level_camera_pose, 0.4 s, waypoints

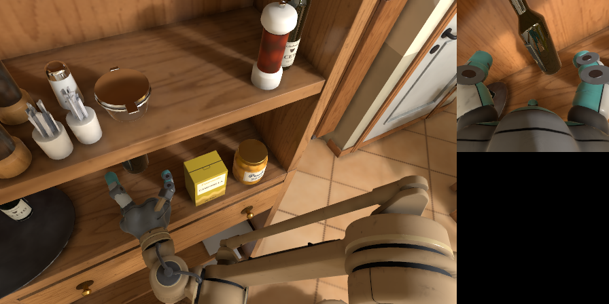R -166 617 321, -46 6 89, 47 86 18, 125, tips 0 -73 120, 63 37 120, -63 36 120. Camera 714, 6 82 57, 100 -7 0
R459654330454506589547586518125t500500500i500500500m500500500

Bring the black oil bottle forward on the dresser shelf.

R458655335454505589546587519126m500501500
